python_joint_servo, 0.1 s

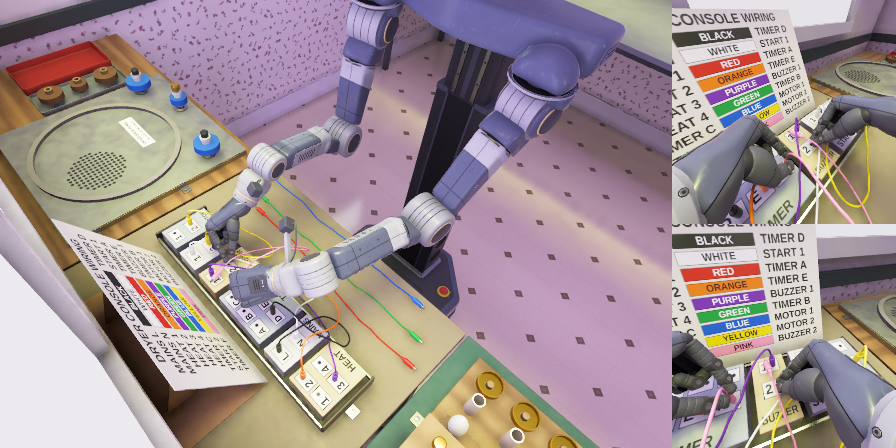R joints -11 23 3 84 -5 -59 57, 621 -109 67, 30 49 -82, 81 -58 -4, 0, tips 13 42 125, 17 51 125, 6 45 63, -10 43 56, -22 42 51. L joints -9 47 3 49 41 -68 -13, 627 -29 85, -24 -53 -81, -90 43 -1, 0, tips 15 -37 124, 16 -53 125, 6 -44 67, -9 -40 60, -21 -40 54. Torso joints 575. Base. Camera 883 437 920, -47 -41 -78, -71 70 7
right.servo_j([-0.191, 0.397, 0.054, 1.460, -0.090, -1.033, 0.987])
right.gripper.move(0.000)
right.move_thumb(0.013, 0.042, 0.125)
right.move_index(0.017, 0.051, 0.125)
right.move_middle(0.006, 0.045, 0.063)
right.move_ring(-0.010, 0.043, 0.056)
right.move_little(-0.022, 0.042, 0.051)
left.servo_j([-0.162, 0.815, 0.052, 0.857, 0.709, -1.194, -0.220])
left.gripper.move(0.000)
left.move_thumb(0.015, -0.037, 0.124)
left.move_index(0.016, -0.053, 0.125)
left.move_middle(0.006, -0.044, 0.067)
left.move_ring(-0.009, -0.040, 0.060)
left.move_little(-0.021, -0.040, 0.054)
torso.move(0.575)
base.move(0.000, 0.000, 0.000)

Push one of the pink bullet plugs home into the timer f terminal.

right.servo_j([-0.190, 0.398, 0.054, 1.458, -0.090, -1.033, 0.987])
right.move_thumb(0.016, 0.063, 0.117)
right.move_index(0.020, 0.033, 0.118)
right.move_middle(0.006, 0.044, 0.063)
right.move_ring(-0.011, 0.043, 0.056)
left.servo_j([-0.160, 0.814, 0.054, 0.839, 0.712, -1.183, -0.235])
left.move_thumb(0.016, -0.044, 0.122)
left.move_index(0.018, -0.045, 0.122)
left.move_middle(0.006, -0.045, 0.064)
left.move_ring(-0.009, -0.041, 0.058)
left.move_little(-0.021, -0.041, 0.053)
